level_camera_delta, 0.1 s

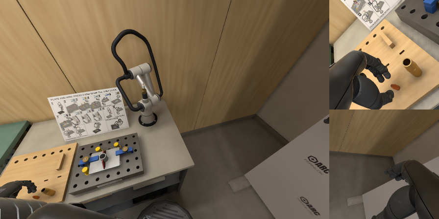R 486 275 181, 0 100 0, 37 0 93, 96, tips 15 -12 123, 21 106 124, 4 106 125, -13 107 122, -28 104 102. L -599 634 111, 0 100 0, 15 0 -99, 22, tips 15 -28 124, 24 -65 125, 6 -66 125, -10 -40 66, -21 -40 59. Base. Head 12 44. Camera 711, 0 69 72, 100 0 0

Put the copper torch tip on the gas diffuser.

R500500500500500500500t500500500 L502505499500500500501t500499500i500500500m500500500r500500500l500500499 B500500500
